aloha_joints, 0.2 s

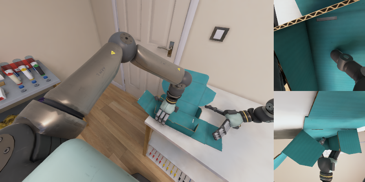R joints 86 33 -111 51 -58 66 -76, 613 -175 846, -22 79 -57, -97 -26 1, 126, tips 0 -101 126, 23 101 129, 0 102 130, -23 101 130. L joints 107 8 -125 88 -63 27 -26, 511 65 822, -18 5 -98, 96 -23 -18, 43, tips 0 28 141, 23 -37 147, 0 -33 146, -23 -33 146. Torso joints 660. Base. Head 29 43. Camera 125 39 1391, 63 36 -69, 49 -87 0
[1.866, 0.146, -2.187, 1.528, -1.103, 0.476, -0.462, 0.34, 0.000, 0.028, 0.141, 0.023, -0.037, 0.147, 0.000, -0.033, 0.146, -0.023, -0.033, 0.146, 1.506, 0.570, -1.933, 0.893, -1.018, 1.148, -1.321, 1.00, 0.000, -0.101, 0.126, 0.023, 0.101, 0.129, 0.000, 0.102, 0.130, -0.023, 0.101, 0.130, 0.660, 0.000, 0.000, 0.000, 0.514, 0.758]

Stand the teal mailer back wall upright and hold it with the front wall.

[1.844, 0.128, -2.202, 1.499, -1.103, 0.501, -0.485, 0.39, 0.000, 0.034, 0.144, 0.023, -0.033, 0.146, 0.000, -0.032, 0.146, -0.023, -0.033, 0.146, 1.507, 0.565, -1.938, 0.886, -1.017, 1.154, -1.321, 1.00, 0.000, -0.102, 0.125, 0.023, 0.102, 0.129, 0.000, 0.103, 0.129, -0.023, 0.102, 0.129, 0.659, 0.000, 0.000, 0.000, 0.514, 0.758]
